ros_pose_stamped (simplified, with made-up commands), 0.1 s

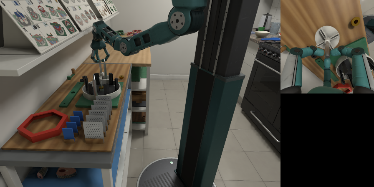R 299 -593 137, 0 0 -100, -8 100 0, 20, tips 0 -18 136, 16 9 136, -16 9 137. Base. Camera 525 600 527, -35 -81 -47, -92 40 0
pose: {position: {x: 0.2994, y: -0.5935, z: 0.1371}, orientation: {x: 0.042, y: -0.999, z: 0.001, w: 0.002}}
gripper: {position: 0.0199}
thumb: {thumb_x: 0.0000, thumb_y: -0.0183, thumb_z: 0.1361}
index: {index_x: 0.0157, index_y: 0.0091, index_z: 0.1364}
middle: {middle_x: -0.0158, middle_y: 0.0091, middle_z: 0.1365}
base: {forward: 0.0000, left: 0.0000, turn_left: 0.000}

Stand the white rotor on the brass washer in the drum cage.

pose: {position: {x: 0.2994, y: -0.5937, z: 0.1249}, orientation: {x: 0.042, y: -0.999, z: 0.002, w: 0.001}}
gripper: {position: 0.0125}
thumb: {thumb_x: 0.0000, thumb_y: -0.0158, thumb_z: 0.1369}
index: {index_x: 0.0126, index_y: 0.0076, index_z: 0.1364}
middle: {middle_x: -0.0118, middle_y: 0.0061, middle_z: 0.1365}
